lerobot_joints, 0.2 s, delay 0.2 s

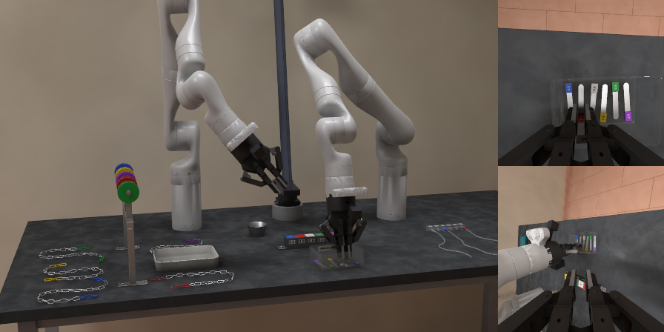R joints -3 19 -8 122 -59 43 49, 437 -116 210, 15 63 -76, 17 -77 -61, 13. L joints 68 48 43 109 -46 31 -7, 459 56 32, 20 3 -98, 14 -99 0, 8. Camera 2021 -411 555, -97 14 -18, 14 99 -1
{"right_j1.pos": -3.5, "right_j2.pos": 18.5, "right_j3.pos": -8.2, "right_j4.pos": 121.9, "right_j5.pos": -58.9, "right_j6.pos": 43.1, "right_j7.pos": 48.6, "right_grip.pos": 15, "left_j1.pos": 68.0, "left_j2.pos": 47.6, "left_j3.pos": 43.1, "left_j4.pos": 109.0, "left_j5.pos": -45.5, "left_j6.pos": 31.3, "left_j7.pos": -6.6, "left_grip.pos": 10}

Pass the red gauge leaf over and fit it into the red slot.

{"right_j1.pos": -3.5, "right_j2.pos": 18.5, "right_j3.pos": -8.2, "right_j4.pos": 121.9, "right_j5.pos": -58.9, "right_j6.pos": 43.1, "right_j7.pos": 48.6, "right_grip.pos": 15, "left_j1.pos": 68.4, "left_j2.pos": 47.2, "left_j3.pos": 43.7, "left_j4.pos": 108.8, "left_j5.pos": -44.9, "left_j6.pos": 32.0, "left_j7.pos": -7.1, "left_grip.pos": 0}
